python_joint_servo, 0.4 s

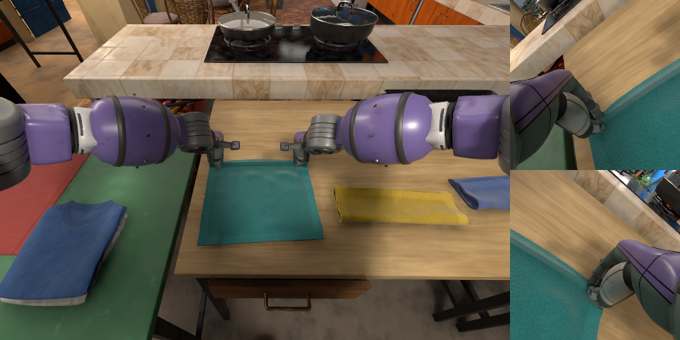R joints 113 29 -119 81 -133 43 -99, 630 -129 816, 1 0 -100, 100 0 1, 0, tips 16 42 122, 21 58 125, 4 57 124, -12 55 121. L joints 109 28 -112 80 46 -48 78, 630 110 817, 1 0 -100, -100 0 -1, 2, tips 15 -35 125, 21 -52 126, 4 -52 126, -13 -52 122. Torso joints 426. Base. Head 0 49. Camera 166 0 1305, 66 0 -75, 0 -100 0
right.servo_j([1.969, 0.509, -2.078, 1.416, -2.323, 0.756, -1.719])
right.gripper.move(0.000)
right.move_thumb(0.016, 0.042, 0.122)
right.move_index(0.021, 0.058, 0.125)
right.move_middle(0.004, 0.057, 0.124)
right.move_ring(-0.012, 0.055, 0.121)
left.servo_j([1.905, 0.489, -1.963, 1.401, 0.803, -0.835, 1.369])
left.gripper.move(0.002)
left.move_thumb(0.015, -0.035, 0.125)
left.move_index(0.021, -0.052, 0.126)
left.move_middle(0.004, -0.052, 0.126)
left.move_ring(-0.013, -0.052, 0.122)
torso.move(0.426)
base.move(0.000, 0.000, 0.000)
head.move(0.001, 0.850)

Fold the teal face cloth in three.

right.servo_j([1.965, 0.506, -2.081, 1.413, -2.318, 0.757, -1.722])
right.move_thumb(0.017, 0.055, 0.117)
right.move_index(0.020, 0.047, 0.121)
right.move_middle(0.004, 0.052, 0.123)
right.move_ring(-0.012, 0.054, 0.121)
left.servo_j([1.902, 0.490, -1.965, 1.403, 0.804, -0.836, 1.369])
left.gripper.move(0.000)
left.move_thumb(0.016, -0.054, 0.118)
left.move_index(0.020, -0.040, 0.121)
left.move_middle(0.004, -0.044, 0.123)
left.move_ring(-0.013, -0.047, 0.122)
head.move(0.002, 0.849)
